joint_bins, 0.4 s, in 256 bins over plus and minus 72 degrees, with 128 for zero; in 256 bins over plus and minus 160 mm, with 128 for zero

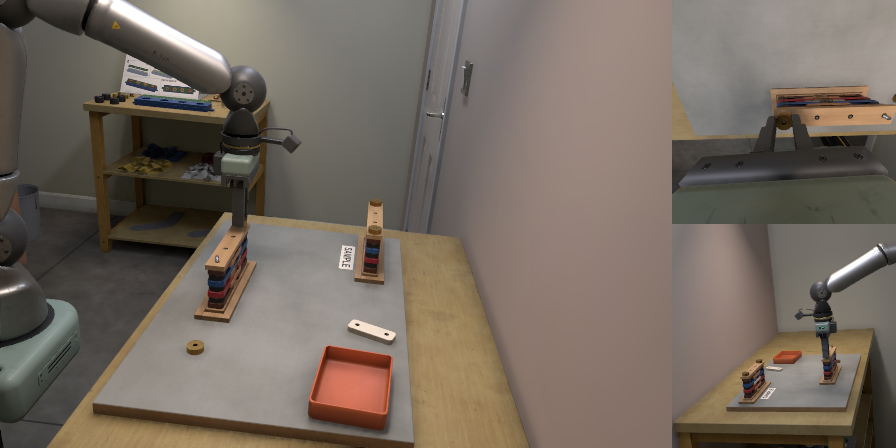R joints 48 5 -27 111 2 65 -167, 157 -389 127, 0 0 -100, -100 -3 0, 23. Torso joints 404. Base. Camera -752 -579 501, 93 2 -38, 5 -99 8

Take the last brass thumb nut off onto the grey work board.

128 128 128 128 128 128 130 87 128 128 128 128
